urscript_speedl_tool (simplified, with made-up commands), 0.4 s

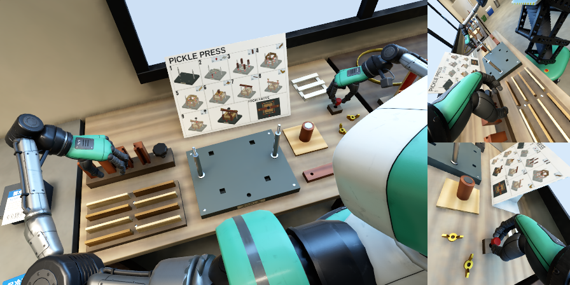R 387 735 692, 1 100 0, -96 0 27, 15, tips 15 31 124, 24 60 126, 6 61 125, -10 40 61, -21 39 56. L -337 598 355, -1 100 0, -97 -1 -23, 41, tips 15 -19 125, 24 -75 125, 7 -75 125, -10 -40 66, -21 -39 59. Base. Camera 796, -8 81 58, 100 10 0

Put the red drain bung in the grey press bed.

right: speedl(in_tool([0.227, 0.084, -0.073, 0.00, 0.00, 0.00]), a=5)
right: rq_move(254)
right: set_thumb([0.000, 0.000, 0.000])
right: set_index([0.000, 0.000, 0.000])
right: set_middle([0.000, 0.000, 0.000])
right: set_ring([0.000, 0.002, -0.004])
right: set_little([0.000, 0.003, -0.007])
left: speedl(in_tool([0.000, 0.000, 0.000, 0.00, 0.00, 0.00]), a=5)
left: rq_move(147)
left: set_thumb([0.000, 0.000, 0.000])
left: set_index([0.000, 0.000, 0.000])
left: set_middle([0.000, 0.000, 0.000])
left: set_ring([0.000, 0.000, 0.000])
left: set_little([0.000, 0.000, 0.000])
set_base([0.000, 0.000, 0.000])
